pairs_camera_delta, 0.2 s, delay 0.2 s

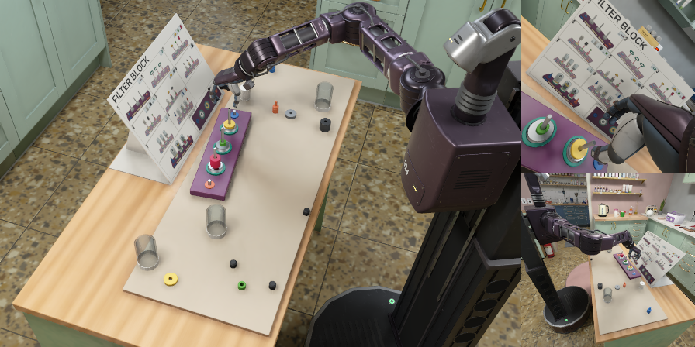R -97 -200 1578, -4 68 73, -94 -27 20, 43, tips 12 11 104, 20 67 106, 5 67 106, -8 33 55, -18 34 49. Base. Camera 1168, 4 -68 -74

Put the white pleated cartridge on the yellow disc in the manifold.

position x=+26 y=-52 z=+89 rotation rx=-0.2 ry=+8.1 rz=+8.8 grip=-1 thumb thumb_x=+0 thumb_y=+0 thumb_z=+0 index index_x=+0 index_y=+0 index_z=+0 middle middle_x=+0 middle_y=+0 middle_z=+0 ring ring_x=+0 ring_y=+0 ring_z=+1 little little_x=+1 little_y=-1 little_z=+2 | base forward=+0 left=+0 turn_left=+0.0
